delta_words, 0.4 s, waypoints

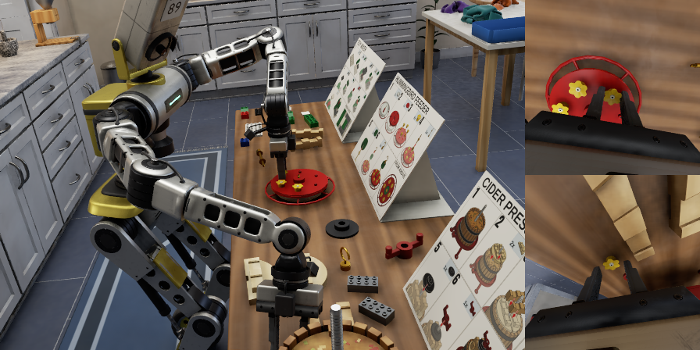R -22 695 689, -11 91 -39, 96 0 -27, 40. L -7 673 1370, 0 100 1, 11 -1 99, 27. Base. Camera 1506, -4 44 90, 100 10 0

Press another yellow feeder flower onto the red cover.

R down 14 tipaway 0 L down 7 close 27
